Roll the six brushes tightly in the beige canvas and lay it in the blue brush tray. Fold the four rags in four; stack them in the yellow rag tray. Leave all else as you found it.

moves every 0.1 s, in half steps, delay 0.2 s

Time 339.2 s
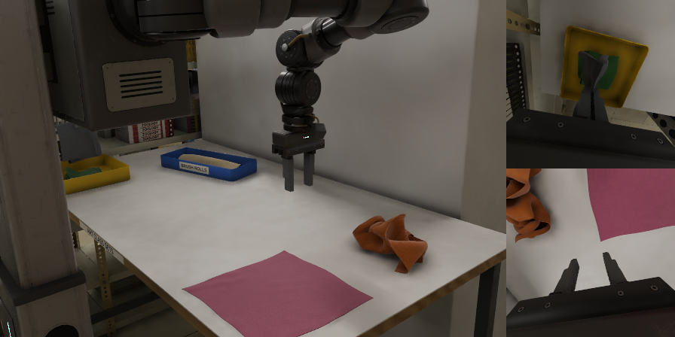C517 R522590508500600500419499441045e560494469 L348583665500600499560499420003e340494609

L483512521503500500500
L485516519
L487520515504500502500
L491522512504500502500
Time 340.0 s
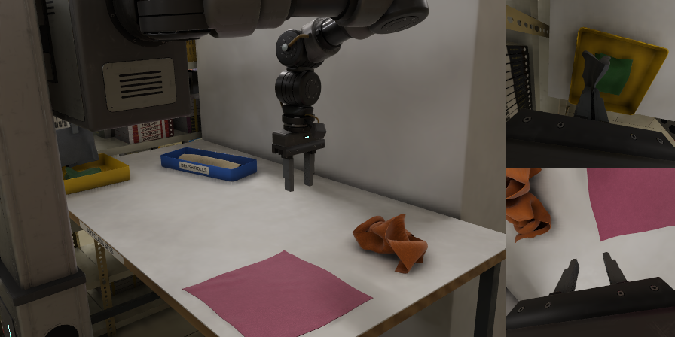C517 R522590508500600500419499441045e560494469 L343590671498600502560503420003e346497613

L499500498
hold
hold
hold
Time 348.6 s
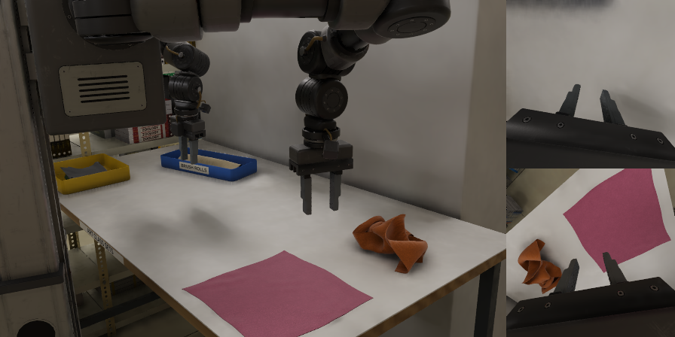C517 R529590472500600500404500471045e552493423 L452599599497600506569507428038e414503631

L544502397495466496500e629526474
R499502496 L543504396497464500500e655512461
R497514482500494500500 L542504394500462500500e674502444
R493528465500490500495 L542506397500462500500e667500428
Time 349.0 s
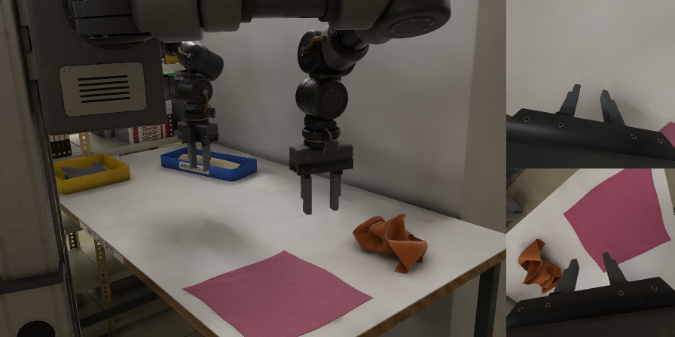C517 R529590472500600500404500471045e552493423 L461599579500600500582500443038e435508628

R487544447500484500500 L542506397500462500500e655508413
R481554433502480499495 L542504394500462500500e651500398
R478558426502476499500 L540504395500462500500e637498389
R477554424500476500500 L540504395500462500500e617500386
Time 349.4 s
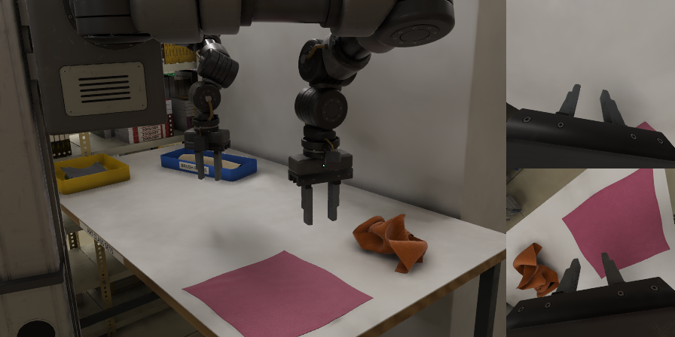C517 R528595466500600500406500465040e552497419 L470601559500600500594500466038e467509615

R476552423500474500500 L540506395500460500500e597508384
R475546426500476500500 L539508397500462500500e581510386
R477536437500480500500 L536510396500462500500e570508388
R483524455500486500500 L535512395498462501500e562494381
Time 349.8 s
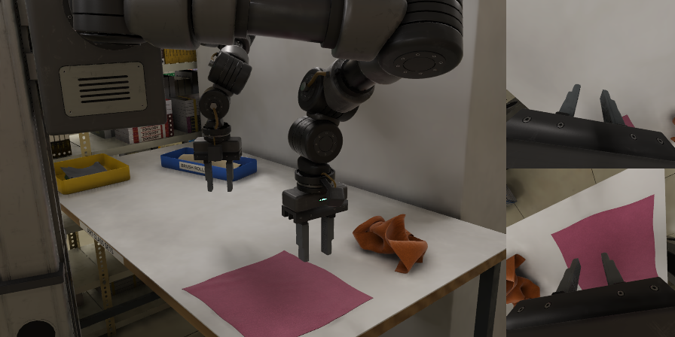C517 R524606452500600500413500450039e551506407 L478602538500600500600500491038e491509592

R490512477500492500500 L532514394500462500500e554496380
L530518395499462498500e539508387
R500500500 L525522395499462498500
L523524396499460498500
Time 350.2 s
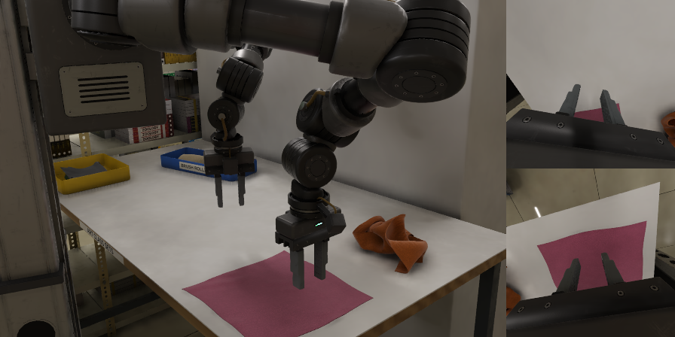C517 R520612442500600500419500441039e549510398 L485605515500600501598500520038e506510563

L522524394500462500500
L522522397500464500500
L519516417500470500500
L515514441499478498500
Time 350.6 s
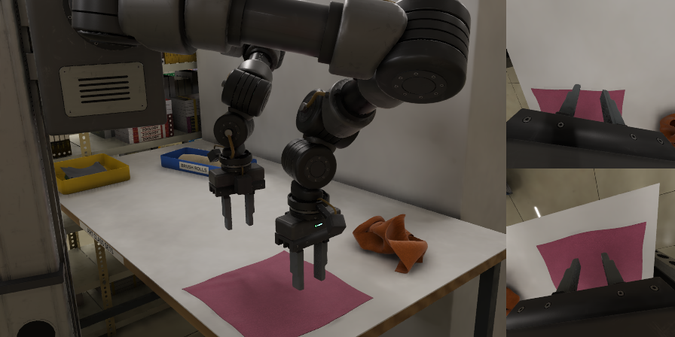C517 R520612442500600500419500441039e549510398 L489609496500600500591500542038e508515548

R500506503 L509514465499488498500
R500514503 L505516481499494498500
R500522500 L506520488
R499526498 L505526486500498500500
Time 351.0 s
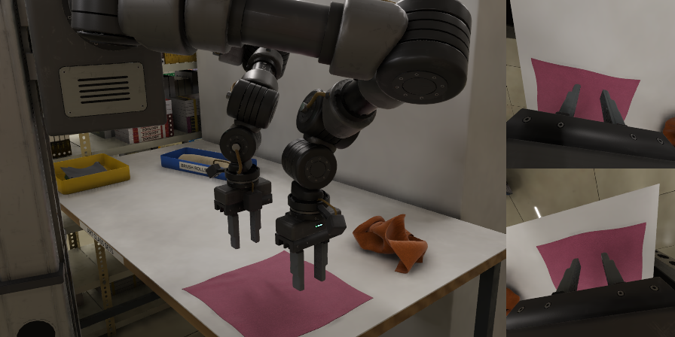C517 R520612442500600500419500441039e549511398 L492612483500600500583500556038e508519536

R499528498 L504530482500496500500
R500528500 L505528484
R500522500 L505522486
R498516501 L503516490500498500500
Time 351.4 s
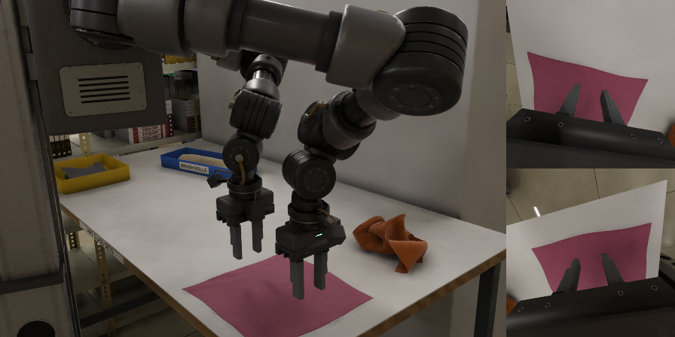C517 R520617442500600500419500441039e548515398 L493617480500600500581500558038e506523533

R500508503 L501508494
hold
R500500500
hold
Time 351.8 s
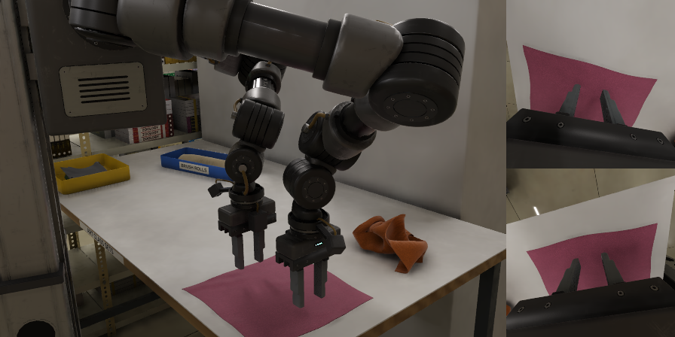C517 R520620442500600500419500441039e548517398 L494620478500600501580500559038e505525531

hold
R500510500 L500510500
R500520500 L500520500
R499526498 L500526500
R499524498 L501524502
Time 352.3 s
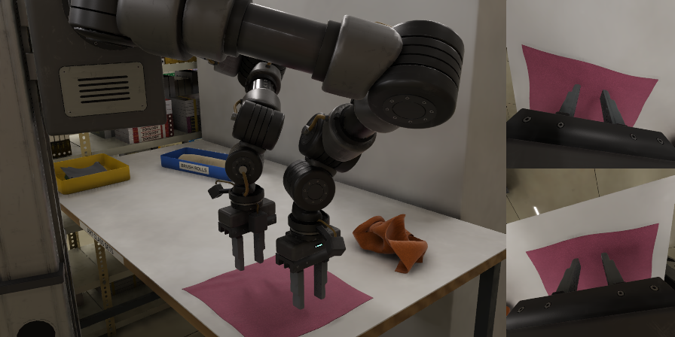C517 R520622442500600500419500441039e547518397 L494622478500600500580500559038e505526531

R499520498 L500520500
R498516501 L499516498
R498514501 L500514500
R500512500 L498512501
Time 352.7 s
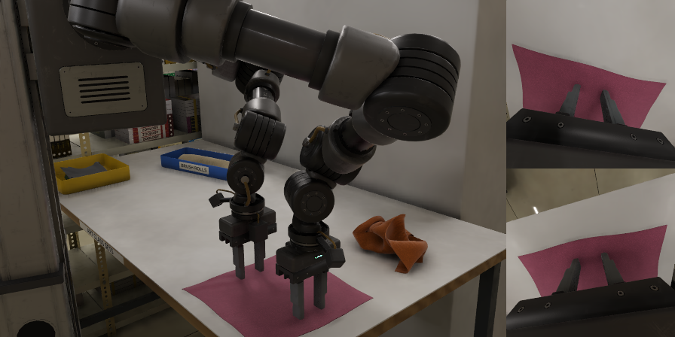C517 R520626442500600500419500441039e546521397 L494626478500600500580500559038e504529531

R500508500 L498508501
hold
R500506500500498500494 L500506500500500500496
hold
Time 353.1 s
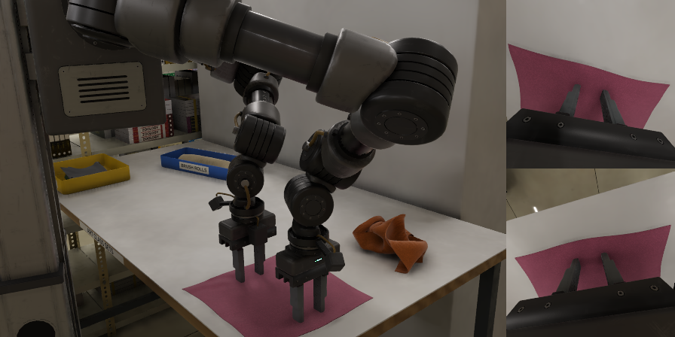C517 R520628442500600500419500441040e546523397 L494627478500600500580500559038e503530531

hold
hold
R500506500500500500496 L501506502500500500495
hold
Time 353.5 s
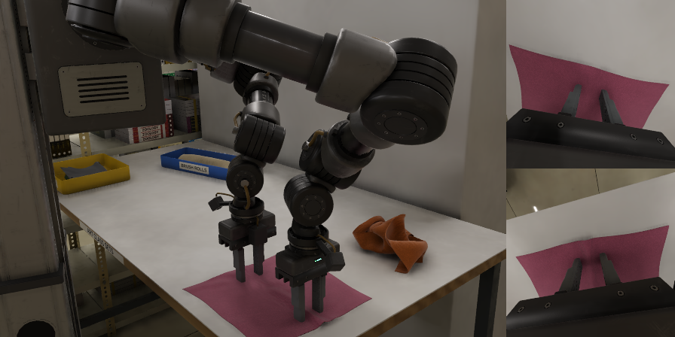C517 R520628442500600500420500440034e546523397 L494627478500600500580500559034e503530531

R500506500500500500495 L501506502500500500495
hold
R502506499500500500495 L501506502500500500496
hold
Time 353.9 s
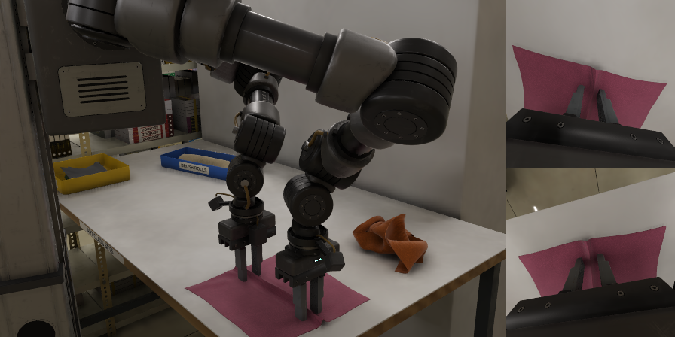C517 R520628442500600500420500440026e546523397 L494627478500600500581500559025e503530531

R502506499500500500495 L501506502500500500495
hold
R500506500500502500496 L501506502501500502495
hold
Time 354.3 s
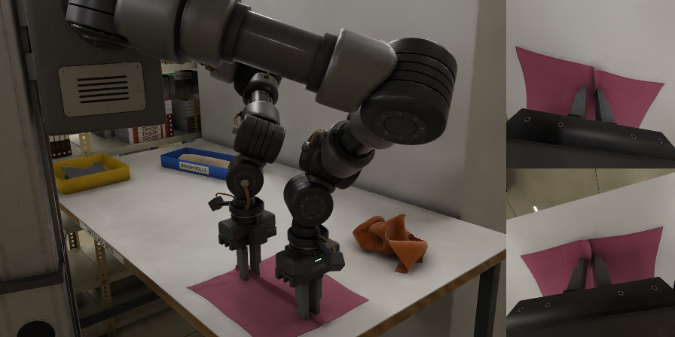C517 R520628442500600500420500440016e546523397 L494627478500600500581500559017e503530531

R500506500500500500493 L501506502500500500494
R500506500500500500494 L501506502500500500494
R500506500500500500495
hold
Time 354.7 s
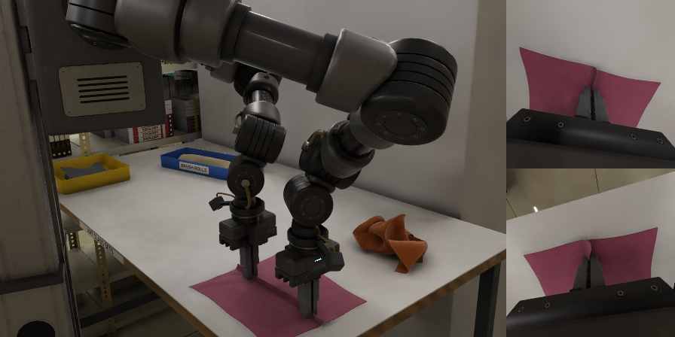C517 R520628442500600500419500441004e546523397 L494627478500600500581500559004e503530531

L498506501
hold
hold
hold
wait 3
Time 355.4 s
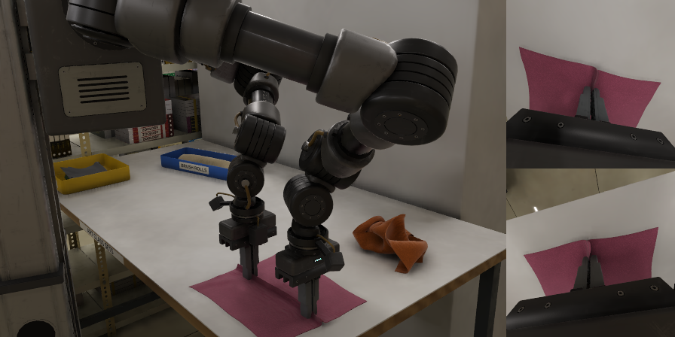C517 R520628442500600500419500441002e546523397 L494627478500600500581500559004e503530531

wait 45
R502492499 L498492501
R502478499 L498478501
R500460500e511466501 L500460500500500500495
R499448498 L500448500
R498442501 L500444503
R500442503 L501442504
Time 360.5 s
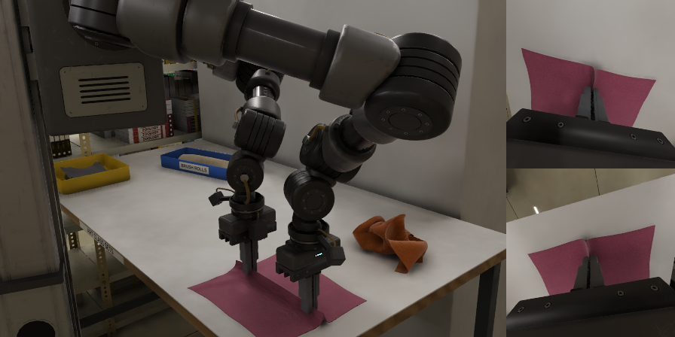C517 R520624442500600500419500441002e547520397 L494624478500600500581500559003e504528532

R502444506 L502444506
R503446508 L503444508e516448501
R504446512 L503446513e518434504
R503446518 L502448519e516436511
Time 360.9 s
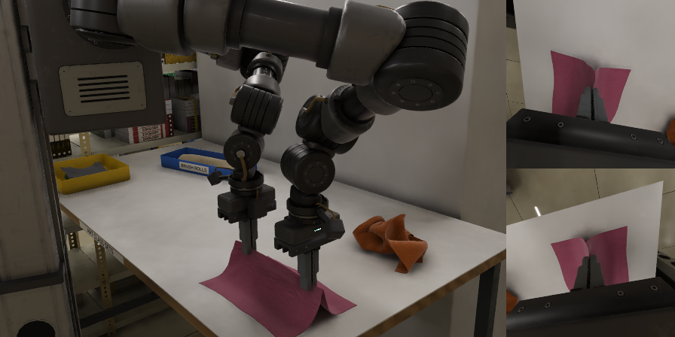C517 R520612442500600500419500441002e549512398 L494612478500600500581500559002e507521533

R501450524 L500450526e510450520
R499456531 L499454531e509450528
R492462539 L495462539e508444527
R489468544 L489470544e506452534
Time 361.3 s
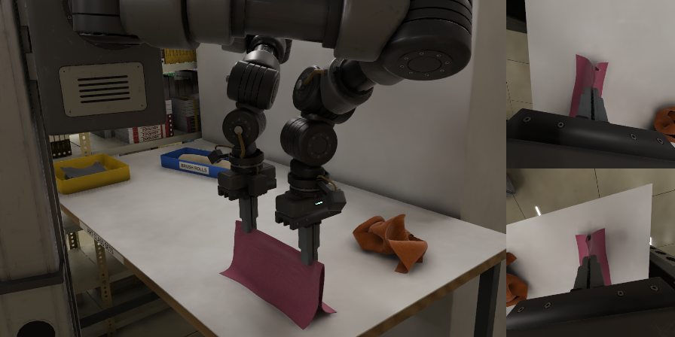C517 R521602445500600500419500441002e551503401 L495602482500600500581500559002e510509535

R481476548 L481476548e502468539
R478482550 L477482548
R472488549 L472488549
R471490548 L471490550
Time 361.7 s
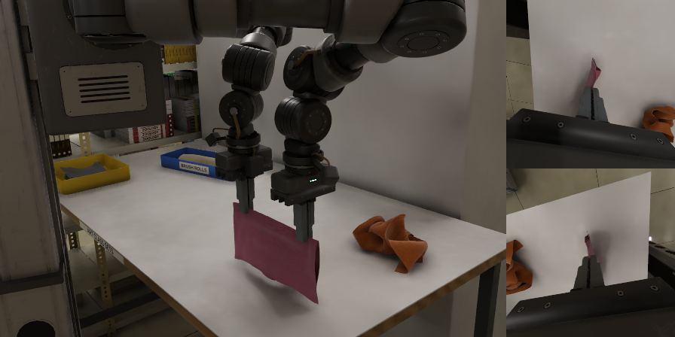C517 R519595453500600500419500441002e552498411 L493595490500600500581500559002e511500541

R468494547e494492571 L468494547
R468496547e491498567 L468496547
R467498546e487500568 L466498547
R466498547 L466500547
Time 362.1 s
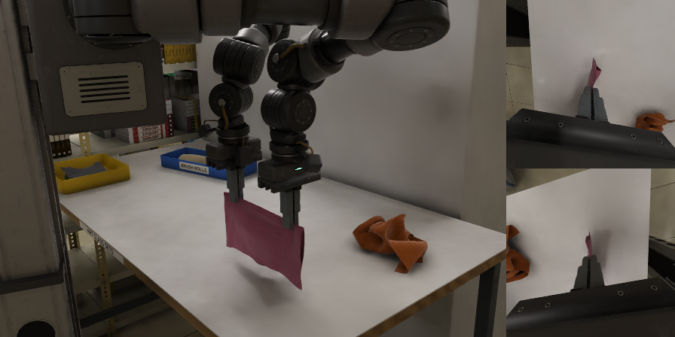C517 R513593463500600500419500441002e551497425 L487593499500600500581500559002e510499549

R466500547 L466502547
R467502546 L466502547
R466504544 L466502547
R467504543 L467504543e494496522
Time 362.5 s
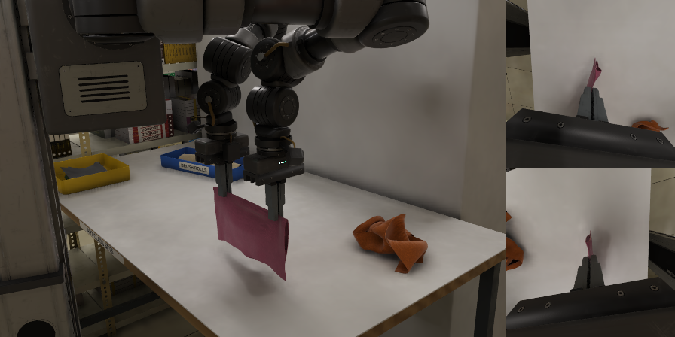C517 R507593472500600500419500441002e549497438 L481593508500600500581500559002e509500556

R471504535 L473504536e497488512
R480502526 L481504525e501484504
R490502513 L489502511
hold
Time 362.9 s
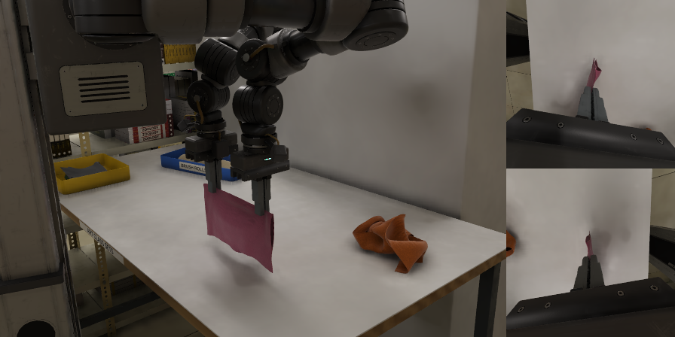C517 R501594481500600500419500441002e545499449 L475594517500600500581500559002e508499561

L500500500
hold
hold
hold
